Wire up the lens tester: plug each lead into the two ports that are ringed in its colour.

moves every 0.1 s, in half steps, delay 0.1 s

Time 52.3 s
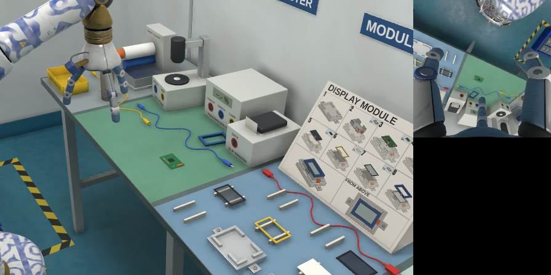C532 R448637505501600501449500586142t500418647i571541647m429541647e388617471

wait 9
R500500500500502500500
R500500500500514500500t500506500i495497500m505497500
R500500500500530500500t500512500i490494500m510494500
R500500500500548500500t500511500i490494500m510494500
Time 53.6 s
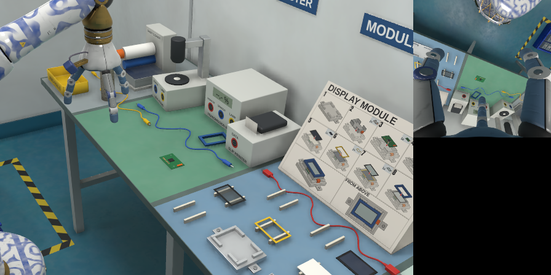C532 R448637506501600501459500591135t500424647i566538647m434538647e388617471

R500498500500560500500t500509499i491495499m509495499
R500498500500552500500t500506500i491495500m509495500
R500500500500536500500t500505500i490495500m510495500
R500500500500520500500t500506500i490494500m510494500
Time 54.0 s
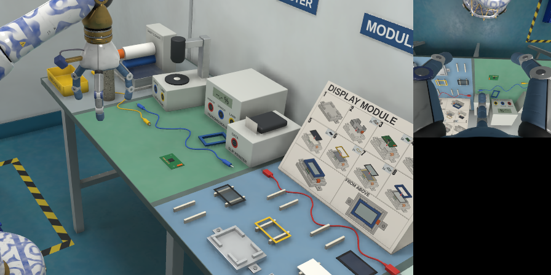C532 R448637506501600501496499600111t500434647i554531647m446531647e388617471

Rt500507500i490494500m510494500
Rt500508500i490494500m510494500
Rt500508500i490494499m510494499
Rt500508500i490494495m510494495
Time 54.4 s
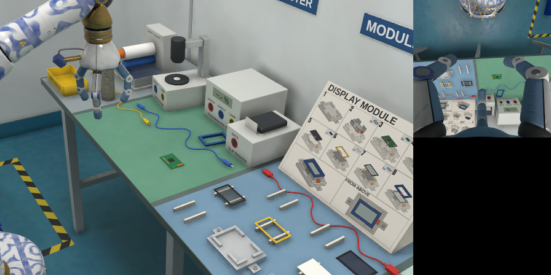C532 R448637506501600501499499600086t500444647i542524647m458524647e388617471

Rt500508500i490494491m510494491
Rt500509500i489494487m511494487 B504505500
Rt500510497i490494490m510494490 B511513500
Rt500512492i492495494m508495494 B518522500
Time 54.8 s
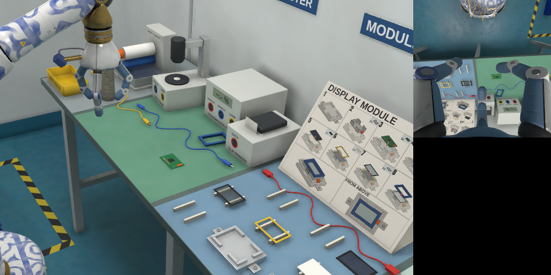C532 R448637509501600501499499600057t500454646i528516634m472516634e388617474

Rt500512489i497498499m503498499 B525529500
R500500500t500512489i497498500m503498500 B531536500
Rt500510493m502499500 B535542500
Rt500505499i496498498m504498498 B538546500
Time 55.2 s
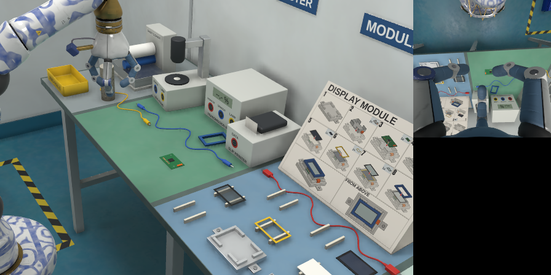C532 R452637529501600501499499600040t500470634i524513633m476513633e392617494

Rt500503501i488494494m512494494 B540548500
Rt500496501i500501500m500501500 B541548500
Rt500500498i503502502m497502502 B540547500
Rt500504497i503502502m497502502 B537544501
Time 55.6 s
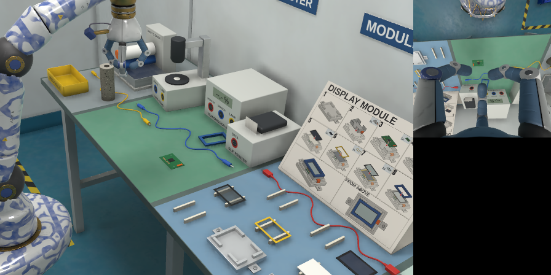C532 R456637557501600501499499600035t500470634i520512631m480512631e396617522

Rt500504498i503501501m497501501 B533540501
Rt500502500 B529534500
B523527500
B516519500
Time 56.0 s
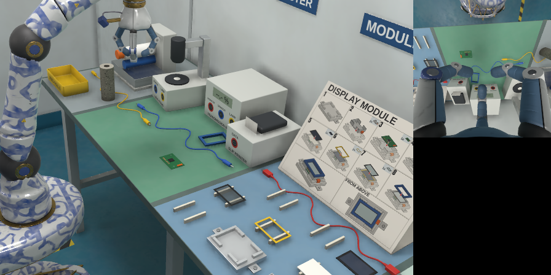C532 R460637577501600500498500600036t500474633i522513632m478513632e400617542

B508510500
hold
hold
hold
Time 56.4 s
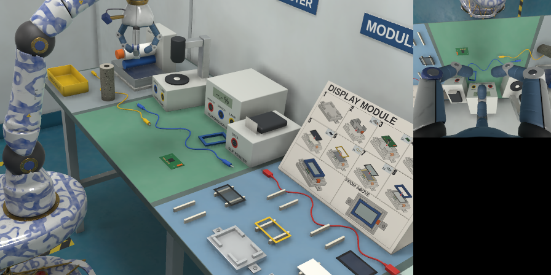C532 R460637580501600501498499600036t500474633i523513632m477513632e400617545

hold
R501516510
R500534520
R501552530
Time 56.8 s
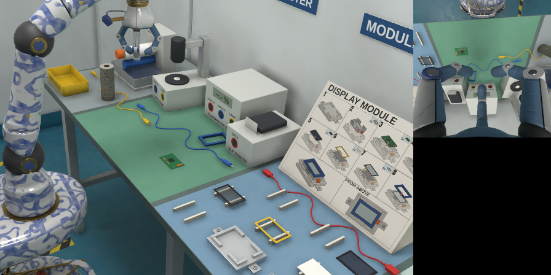C532 R460641582501600500498500600036t500474633i523513632m477513632e399617545

R502564538
R503576548
R502584554
R502586556
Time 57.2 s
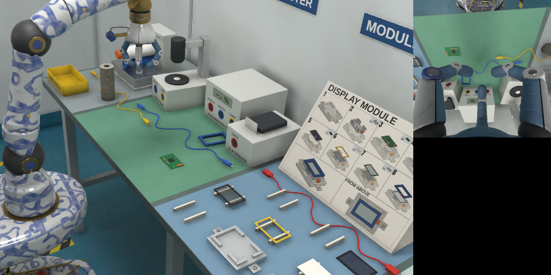C532 R461657592501600500499500600036t500474633i523513632m477513632e398617545

R502588558500500500500
R504588556
R504588554
R501588550
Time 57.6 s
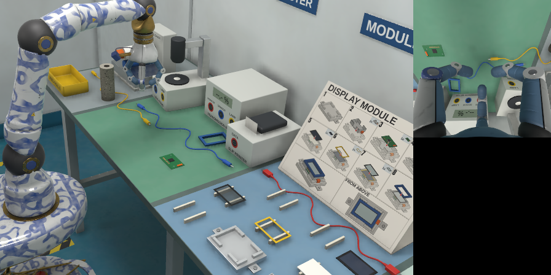C532 R461677605500600500499500600036t500474633i523513632m477513632e402618550

R503588544
R502582536500502500500
R501570526
R502552518
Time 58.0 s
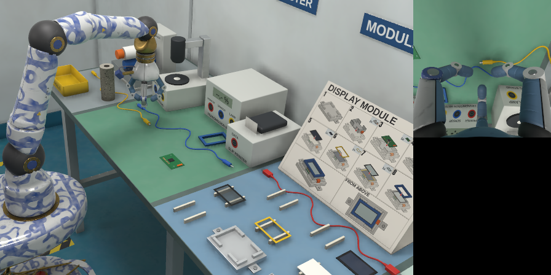C532 R462696613500600499500501600036t500474633i523513632m477513632e406621556

R501534510
R500518504
hold
hold
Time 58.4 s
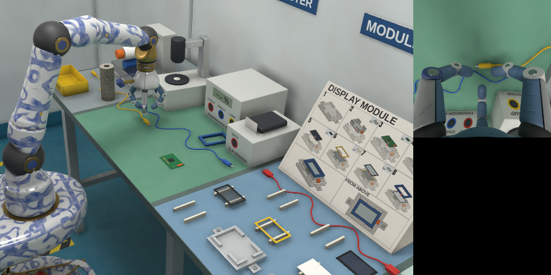C532 R462700614500600500500500600036t500474633i523513632m477513632e407621557

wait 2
R498512502500496500500
R499528506500494500500
R499536506500492500500
R499536506502492500500
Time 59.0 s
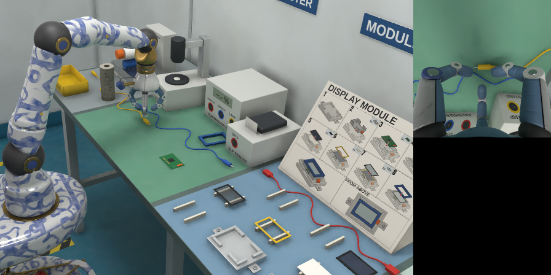C532 R462704615500600500496500600036t500474633i523513632m477513632e409622558

R498532504
R498530502500498500500
R498526500500498500500
R500520500t500503500i498499500m502499500
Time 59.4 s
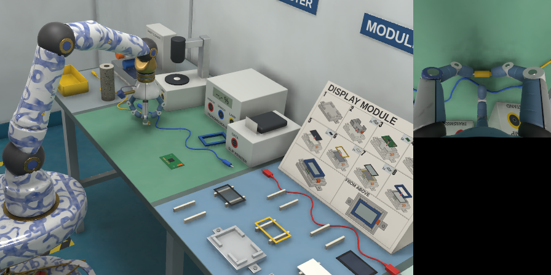C532 R462712616500600500493500600036t500474633i523513632m477513632e410623559

R500512500t500505500i496498500m504498500
Rt500505500
R500502500t500504500i496498500m504498500
Rt500503500i496498500m504498500
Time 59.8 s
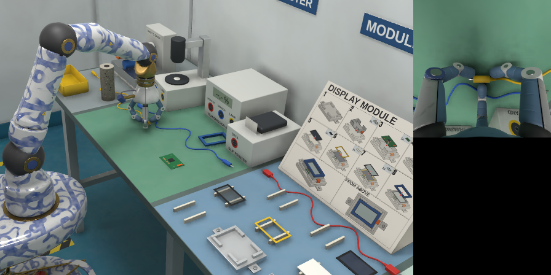C532 R462714616500600500493500600028t500479633i519511632m481511632e410623560

R500502500t500503500i496498500m504498500
Rt500503500i496498500m504498500
Rt500504500i496497500m504497500
Rt500504500i496497500m502499500
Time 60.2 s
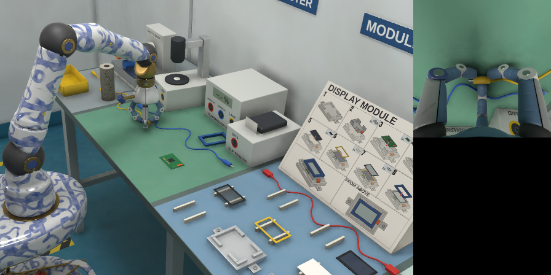C532 R462715616500600500493500600020t500482633i515509633m485509633e410623560

Rt500500499i499499499m501499499
Rt500501498i496499497m504497497
R498490498500498500500m505497497
R493482495500496500500t500503498i495498497m506497497
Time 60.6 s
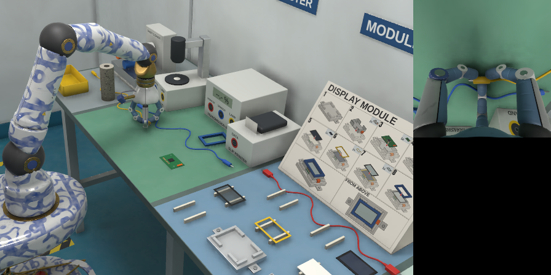C532 R462714616500600500493500600017t500483632i514507632m485508632e410623559

R487486489500490500500
R478494484500484500500
R474498483500482500500i497499499
R474500479500482500500
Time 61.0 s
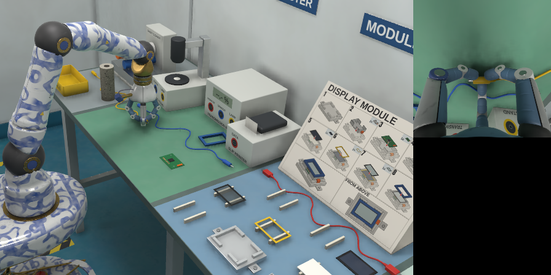C532 R458712613500600500484500599015t500484632i512506631m485508632e406621556

R474500479500480502500
R472498479498480502500
R474498481498482500500
R476500482500484500500
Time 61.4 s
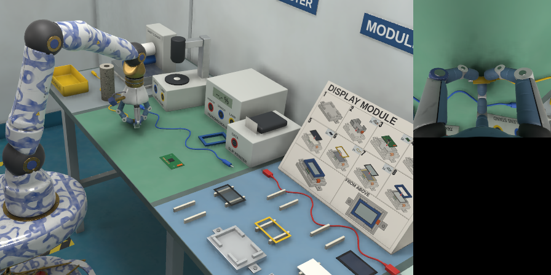C532 R452712609500600500469500595015t500484631i513506631m486508632e401619551

R483508488500488500500
R491514493500494500500m504498498
Rt500501500i499500500m501499500
Rt500499500i501500500m499500500
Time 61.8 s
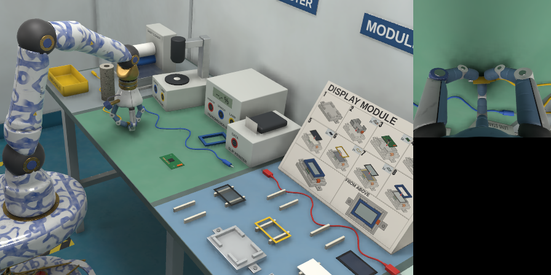C532 R449714606500600500462500593015t500484631i513506631m485508633e400618550

R500500500t500498500i501501500m499501500
Rt500497500i502501500m499501499
R500500500500498500500t500497500i503502500m498501499
Rt500494500i506504500m495503499
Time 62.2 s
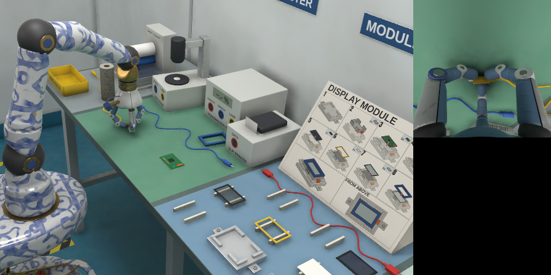C532 R449714606500600500462500593019t500482632i514506632m484509633e400618550

Rt500492500i508506500m493504500
Rt500494501i507505501
Ri504504501
Ri502502501
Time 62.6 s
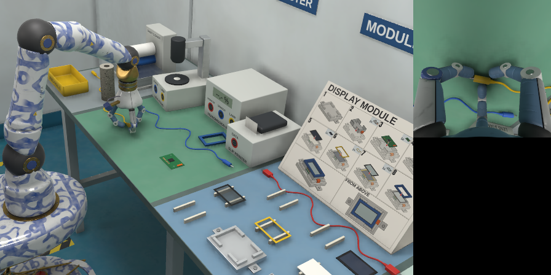C532 R449714606500600500461500592035t500474632i522512632m477513633e400618550

hold
hold
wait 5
R500480500
R500460500500502502500m501499500
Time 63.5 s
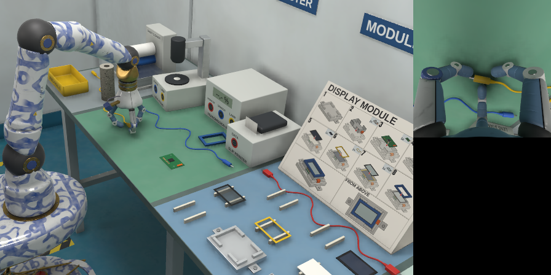C532 R449712606500600500461500592037t500474633i523513633m477513633e399618550

R503448506502508504500
R505446513505514508500t500502500i498499500m502499500
R508464519509522511500t500503499i497499499m502499499
R511486525512528515500t500502500i498499500m502499500
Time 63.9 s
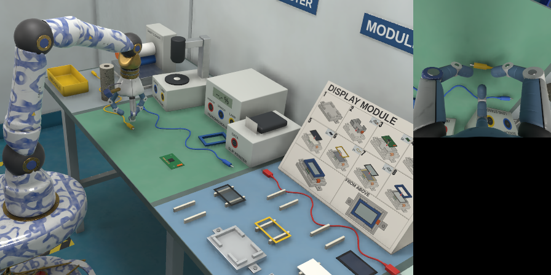C532 R449702609495600505472494596034t500475633i521512632m478512632e399618549

R511494527512530517500t500501499i498499499m503499499
R511494529512532515500t500504498i494496497m507496497
R509494529514532515500t500499500i500500501m500500501
R509494527514532517500t500503499i496497498m504498498
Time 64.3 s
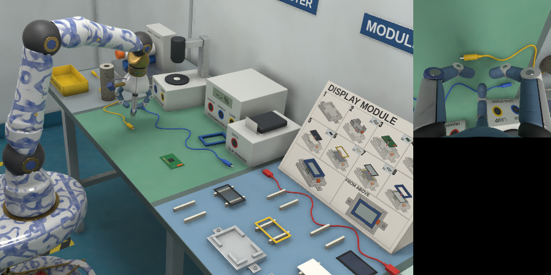C532 R451700616486598516497483599025t500478631i518510631m483510631e404619551

R511494527514532517500t500500502i500500502m500500502
R511496529514532515500t500501500i498499500m502499500
R509500531512530515500t500504499i494497498m506497498
R511504531512530517500t500501500i499500500m501500500
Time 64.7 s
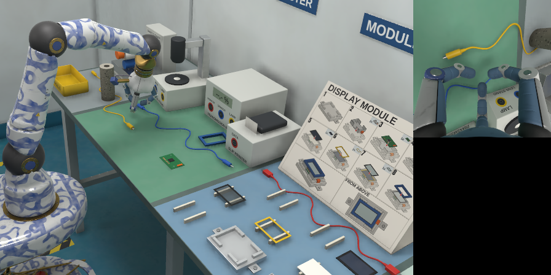C532 R454700623480593529523475594022t500479632i516509631m484509631e407620553

R511508531514532517500t500504499i496498498m504498498
R512510533514532515500t500499501i503502502m497502502
R510510533514530515500m497501502
R510510533512530515500
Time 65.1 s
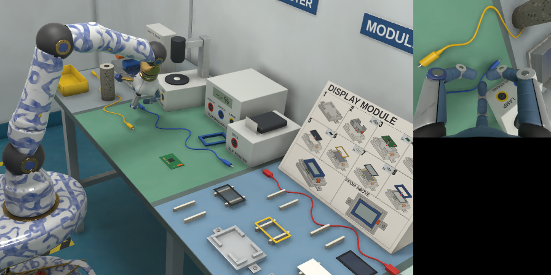C532 R456702631477587544548471583021t500480632i516509632m485509632e411622554

R509508527511526513500
R509508523509522509500
R506506517507518507500
R503504512507512505500
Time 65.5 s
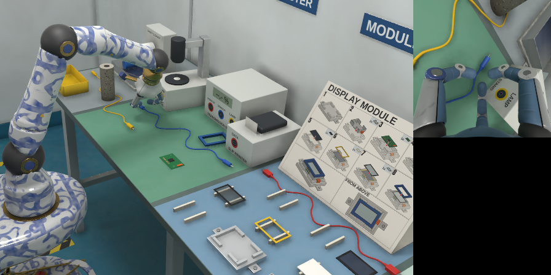C532 R458703636478582553564471571023t500480632i517510632m483510633e413623555

R503502506
hold
R498500500500500500500
hold
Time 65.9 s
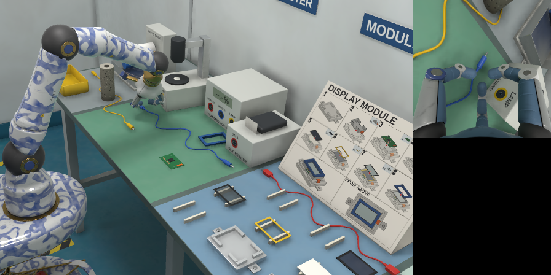C532 R458703637479581555566470569023t500480632i517510632m483510633e413623555

R500498500
hold
R500506502500504500500
R499520508500508500500
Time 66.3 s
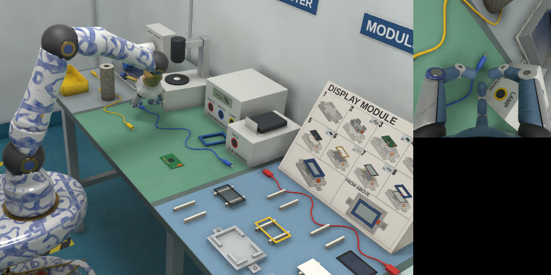C532 R458704637479581555567470568023t500480632i517510632m483510633e413623555

R498528514498510500500
R498530516498510500500
R498526514500508500500
R497520510
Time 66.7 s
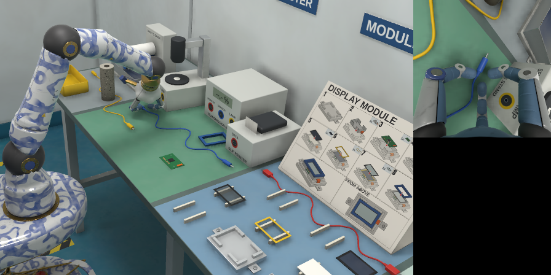C532 R458710641483581556572471564023t500480632i517510632m483510633e414624557

R497514508t500505500i496497500m504497500
R498508504
R500504500t500505500i496497500m505497500
R500504498t500504501i496498500m505498500
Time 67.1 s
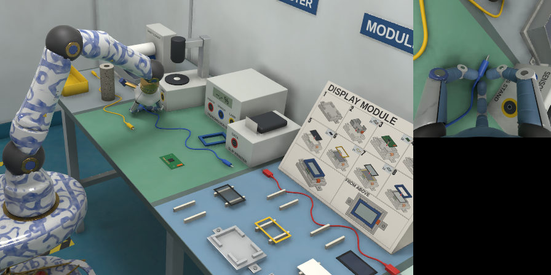C532 R458712642483581556572471563014t500485632i513507633m487507633e415624558

Rt500504501i496498500m504497500
R500504500t500504500i495498500m504497500
Rt500501499i498499499m502498499
R500506500t500504497i495497497m505497496
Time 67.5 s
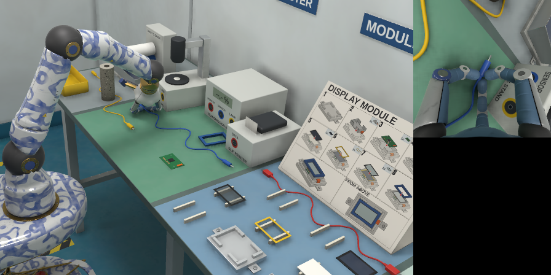C532 R457712642483581556572471563010t500486634i511507633m490506634e415624558

Rt500505497i494496497m506496496
Rt500505497
R500500502i495497498
R500492502i494497498m505496496
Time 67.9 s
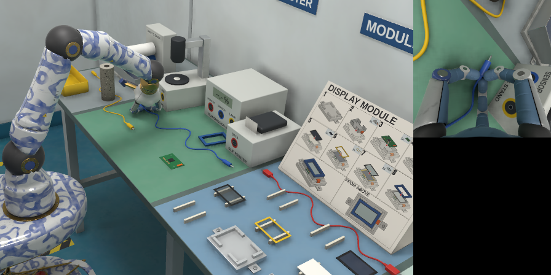C532 R457712642483581556572471563007t500487634i510506631m491506633e415624558

R502480498
R505468493t500503498i498499499m503497497
R509466493i500500501
R509468493t500503499i499500500
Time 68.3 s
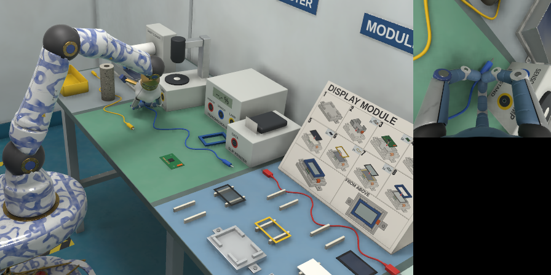C532 R458707641483581556572471563002t500489632i506503630m492505632e413623556

R505476493
Rm504497498
Rm504497497
R500500500
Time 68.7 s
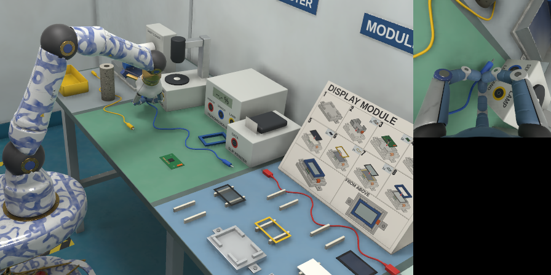C532 R459704640483581556572471563002t500489633i506504630m492505633e412623556

hold
R498498500500502502500
R496494502498508504500
R495492507499516506500
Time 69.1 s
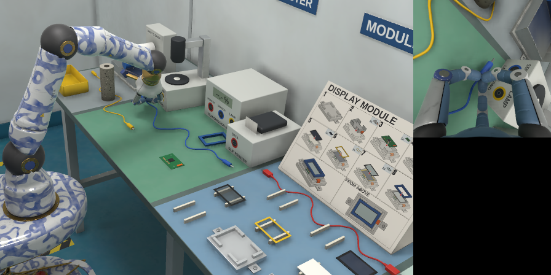C532 R459703640484581556574472561002t500489633i506504630m492505633e412622556

R493490507499522508500
R493488507497526512500
R491488507498528514500
R489490507499530512500
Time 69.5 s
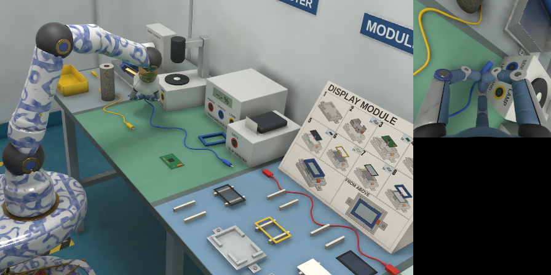C532 R457701642487581558586480546002t500489633i506504630m492506633e409621555

R489492507501532512500
R489492507502530514500
R490494505502530514500
R491494507504532514500
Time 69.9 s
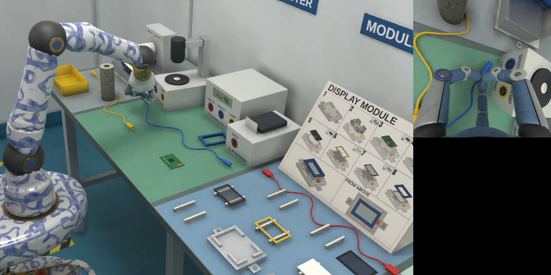C532 R455699643493579561596489524002t500489633i506504630m492506633e405620553

R490496505503530512500
R490496505503530512500
R489496505505530513500
R490498505505530511500
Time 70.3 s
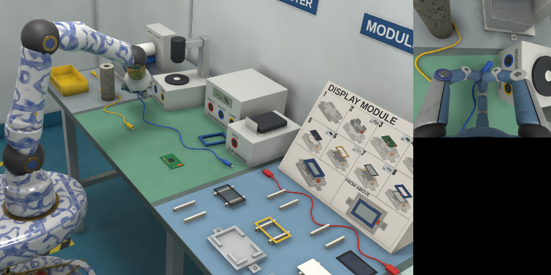C532 R453698645500577564600499501002t500489633i506504630m492506633e401618551

R490498505505530511500
R489500505507530511500
R490500505509530511500
R490500505509530511500
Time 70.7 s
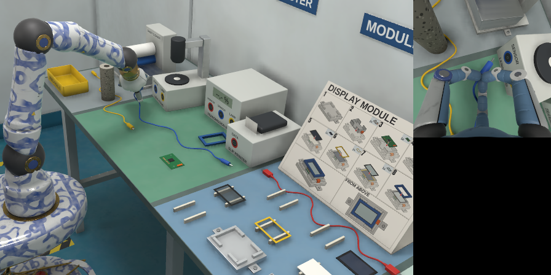C532 R451698646509573567597509477002t500489633i506504630m492506633e397617549

R491502507509530509500
R491504507509530509500
R490504505509530509500
R493504507511532507500
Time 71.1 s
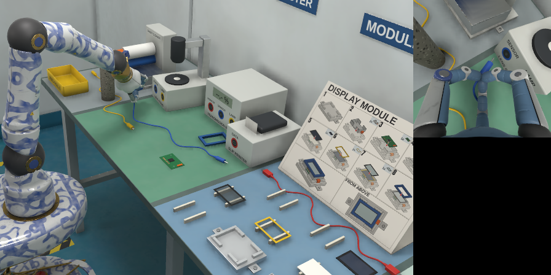C532 R449699648519569569588519457002t500489633i506504630m492506633e394617547

R493504509511530507500t500503498i499499499
R493506509511530507500
R495506511513530507500
R499510506509526505500
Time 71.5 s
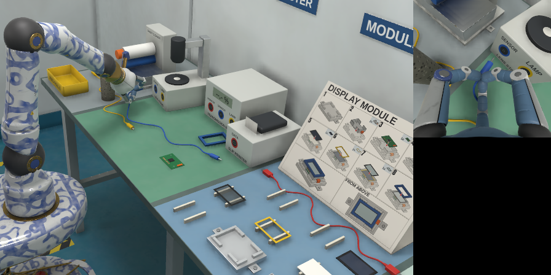C532 R448700650532565569575528439002t500489632i506503630m492506633e393617547

R500510502506518501500e514502498
R498504504506512501500e519502494
R502498504506510501500
R501500508506508501500
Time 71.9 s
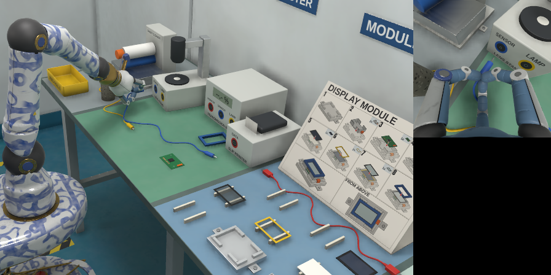C532 R449701650539562568567532433002t500489632i506503630m492506633e395617547

R501508510504506502500
R505508508502504500500
hold
hold
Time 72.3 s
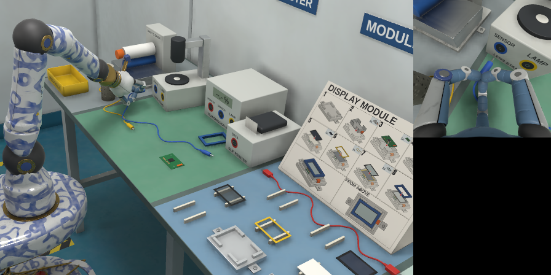C532 R450703652541561568564533431002t500489632i506503630m492506633e398618548

hold
R500500500
hold
hold
